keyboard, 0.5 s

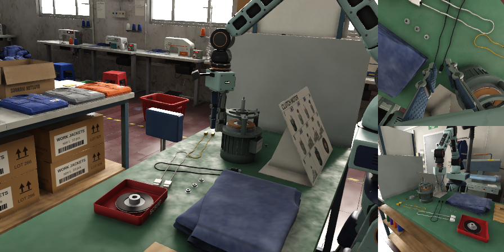R 110 335 1076, 0 100 0, -41 0 91, 23. Base. Camera 520, 1 31 95, 100 -5 0

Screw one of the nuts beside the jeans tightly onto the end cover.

> a36 f74 s51 q20
